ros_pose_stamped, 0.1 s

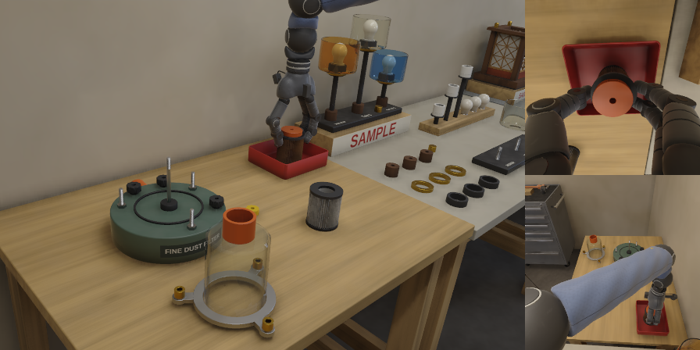R 815 -493 862, -1 0 -100, -48 -88 0, 64, tips 0 -43 177, 15 44 178, -15 42 178. Camera 387 713 1345, 35 -83 -43, -91 -41 7
pose: {position: {x: 0.8150, y: -0.4933, z: 0.8620}, orientation: {x: 0.969, y: -0.248, z: -0.003, w: 0.001}}
gripper: {position: 0.0637}
thumb: {thumb_x: 0.0000, thumb_y: -0.0434, thumb_z: 0.1765}
index: {index_x: 0.0152, index_y: 0.0436, index_z: 0.1784}
middle: {middle_x: -0.0152, middle_y: 0.0420, middle_z: 0.1781}

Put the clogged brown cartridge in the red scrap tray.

pose: {position: {x: 0.8154, y: -0.4933, z: 0.8626}, orientation: {x: 0.969, y: -0.248, z: -0.003, w: 0.001}}
gripper: {position: 0.0654}
thumb: {thumb_x: 0.0000, thumb_y: -0.0455, thumb_z: 0.1765}
index: {index_x: 0.0152, index_y: 0.0456, index_z: 0.1784}
middle: {middle_x: -0.0152, middle_y: 0.0441, middle_z: 0.1780}
